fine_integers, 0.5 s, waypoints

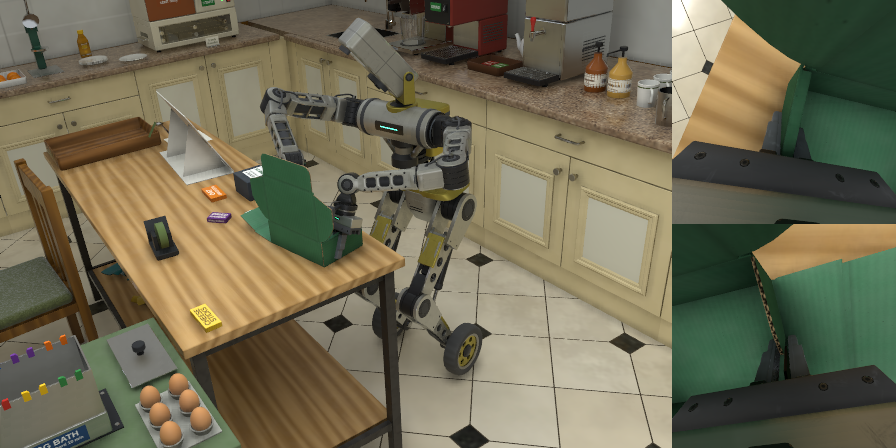R 501 -93 823, 17 0 -98, -3 -100 0, 14. L 541 140 821, 38 -1 -93, -3 -100 0, 9. Base. Camera 1684 1322 1781, -62 -63 -46, -68 73 -8
50089,-9259,82321,-31287,424,-2730,1361,54100,14048,82116,30781,-545,6036,891,0,0,0

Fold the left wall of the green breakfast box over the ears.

49775,-9242,82622,-31289,432,-2707,1361,54068,14135,80619,30832,-533,5918,431,-5,10,4
